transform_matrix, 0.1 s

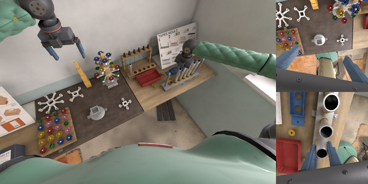R 690 -388 170, 0 0 -100, -72 -69 0, 25. L 588 251 464, 0 0 -100, 0 -100 0, 110. Base. Camera 132 -9 840, 52 -6 -85, -12 -99 0
right matrix: 0.693 -0.720 -0.001 0.690 -0.720 -0.693 0.001 -0.388 -0.001 0.000 -1.000 0.170; gripper: 0.025
left matrix: 1.000 0.001 -0.002 0.588 0.001 -1.000 -0.001 0.251 -0.002 0.001 -1.000 0.464; gripper: 0.110
base: 0.000 0.000 0.000

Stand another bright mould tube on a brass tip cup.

right matrix: 0.693 -0.721 0.000 0.690 -0.721 -0.693 0.000 -0.389 0.000 0.000 -1.000 0.166; gripper: 0.000
